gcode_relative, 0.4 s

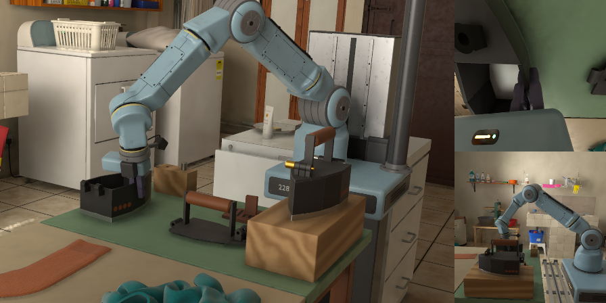R 536 -262 50, -25 -4 -97, -15 99 0, 5. Base. Camera 1660 542 467, -87 -45 -22, -47 88 6

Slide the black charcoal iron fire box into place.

G91 G1 X22.1 Y1.8 Z-3.1 A-0.1 B0.1 C-8.1 S0.0
